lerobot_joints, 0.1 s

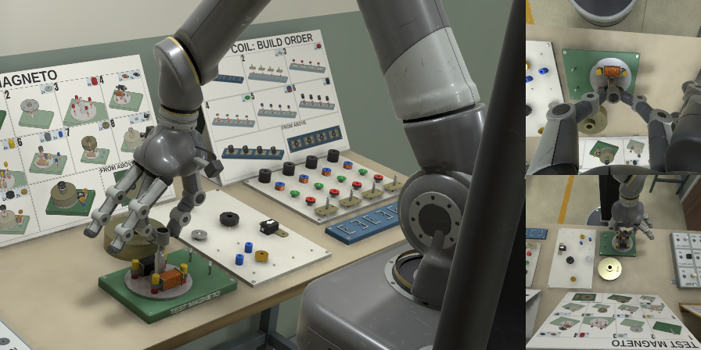R joints -6 26 -3 115 -3 44 -105, 542 50 115, 1 7 -100, 0 100 7, 22, tips 0 -24 176, 30 115 164, 0 22 178, -30 116 164. Torso joints 789. Camera -412 871 778, 62 -68 -40, -70 -71 11
{"j1.pos": -6.4, "j2.pos": 26.5, "j3.pos": -3.3, "j4.pos": 115.3, "j5.pos": -2.7, "j6.pos": 44.2, "j7.pos": -104.7, "grip.pos": 15, "thumb_x.pos": 0.0, "thumb_y.pos": -23.7, "thumb_z.pos": 176.0, "index_x.pos": 30.3, "index_y.pos": 115.3, "index_z.pos": 163.9, "middle_x.pos": 0.0, "middle_y.pos": 21.7, "middle_z.pos": 177.9, "ring_x.pos": -30.3, "ring_y.pos": 116.1, "ring_z.pos": 163.9, "t1.pos": 788.7}

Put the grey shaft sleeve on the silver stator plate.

{"j1.pos": -6.2, "j2.pos": 27.7, "j3.pos": -3.0, "j4.pos": 115.4, "j5.pos": -2.1, "j6.pos": 42.7, "j7.pos": -104.5, "grip.pos": 5, "thumb_x.pos": 0.0, "thumb_y.pos": -21.5, "thumb_z.pos": 175.4, "index_x.pos": 30.3, "index_y.pos": 115.3, "index_z.pos": 163.8, "middle_x.pos": 0.0, "middle_y.pos": 18.7, "middle_z.pos": 176.7, "ring_x.pos": -30.3, "ring_y.pos": 115.7, "ring_z.pos": 164.1, "t1.pos": 788.7}
